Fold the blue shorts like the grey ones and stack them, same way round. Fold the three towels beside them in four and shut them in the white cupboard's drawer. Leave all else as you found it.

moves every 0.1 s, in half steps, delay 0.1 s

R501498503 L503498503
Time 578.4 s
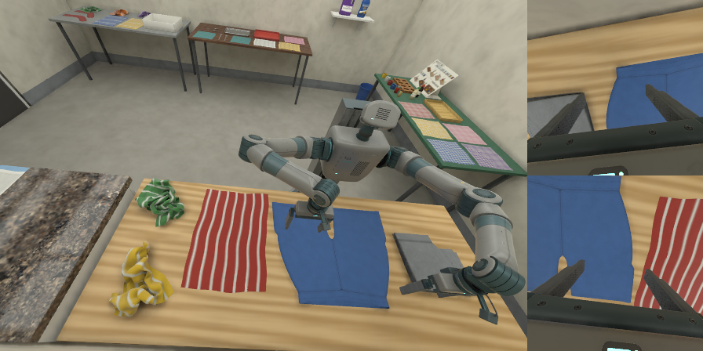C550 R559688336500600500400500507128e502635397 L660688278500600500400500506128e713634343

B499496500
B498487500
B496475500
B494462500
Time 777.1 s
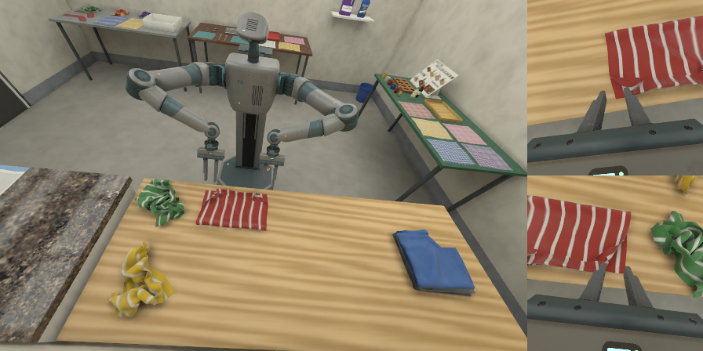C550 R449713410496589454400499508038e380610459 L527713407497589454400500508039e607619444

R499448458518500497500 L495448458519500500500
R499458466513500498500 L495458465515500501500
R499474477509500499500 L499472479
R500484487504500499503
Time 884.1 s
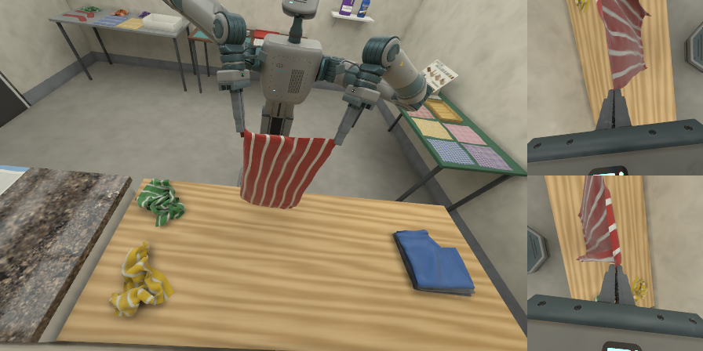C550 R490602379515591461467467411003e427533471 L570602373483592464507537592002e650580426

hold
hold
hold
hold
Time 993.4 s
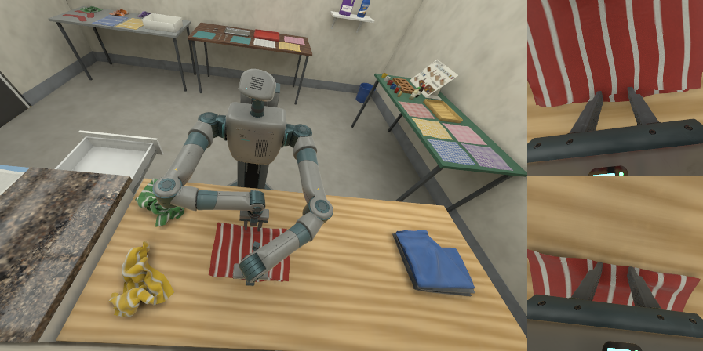C550 R508737355500600500600500497054e424664359 L506737299500599510600500497053e571669348

hold
R499508502
hold
hold
R499508502500500500493 L501506503500500500494
R499506502
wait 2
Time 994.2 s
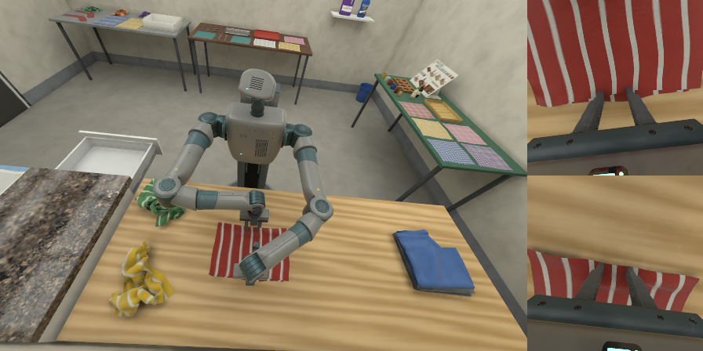C550 R508737355500600499600500497047e424664359 L506737299500600510600500497048e571670348

R499506502502500501495 L501504503503500499494
L501506503503502499500
R499508502500502500493 L501506503500502500495
R499508502500500500500 L501506503500500500500
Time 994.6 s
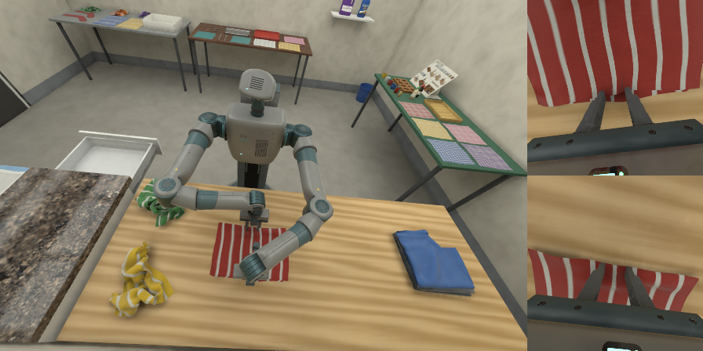C550 R508737355500600499600500497043e424664359 L506737299500599510600500496042e571670348

R499506502500500500495 L501506503500500500494
hold
R499506502502500501493 L501506503500500500494
hold
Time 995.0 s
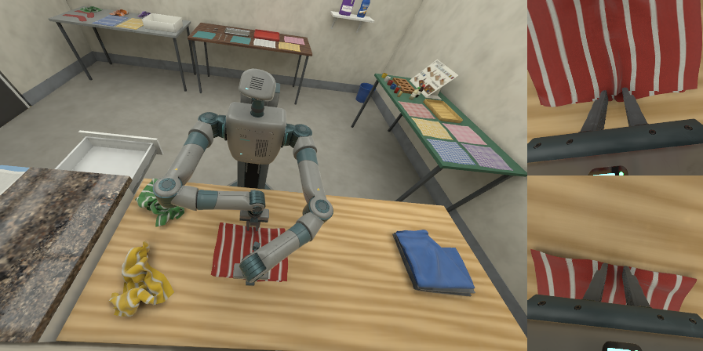C550 R508737355500600499600500496032e424664359 L506737299500599510600500496032e571670348

R499508502500500500494 L501506503500500500494
hold
R499506502500500500494 L499506502501500498494
hold
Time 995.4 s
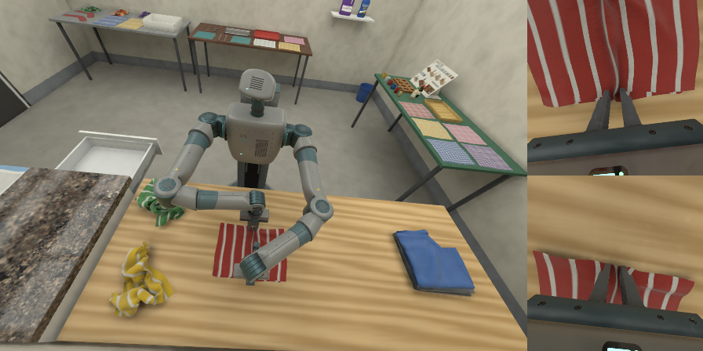C550 R508737355500600499600500496021e424664359 L506737299500600510600500496021e571670348

R499508502502500501494 L501506503501500498495
hold
R499506502500500500494 L501508503500500500496
hold
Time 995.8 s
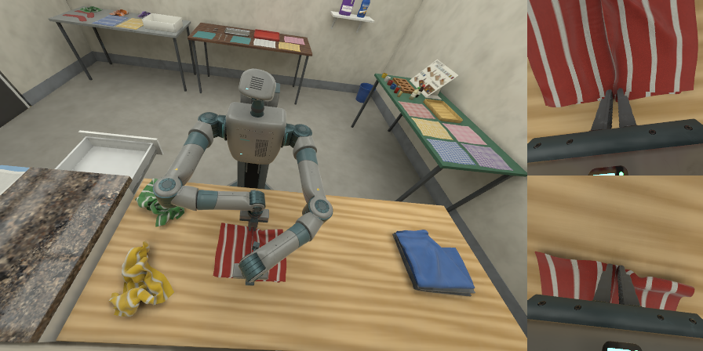C550 R508737355499600499600501496013e424664359 L506737299501599510600500496011e571670348

R501508503500500500495 L502506501
R501508503501500498495
R501506503
L501508503
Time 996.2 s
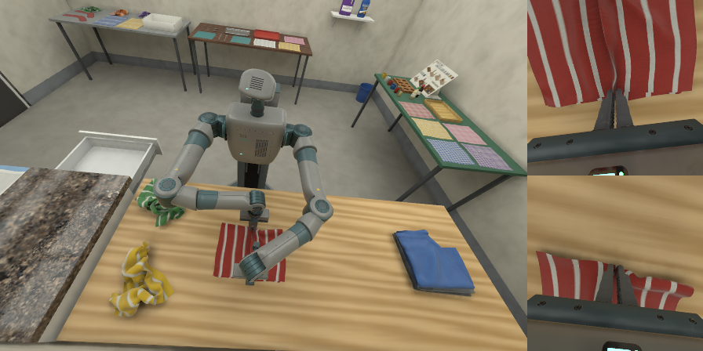C550 R508737355499600499600501496008e424664359 L506737299501600510600500496005e571670348

hold
hold
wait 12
R501490503 L502492501
R499472502503500499500 L502472501
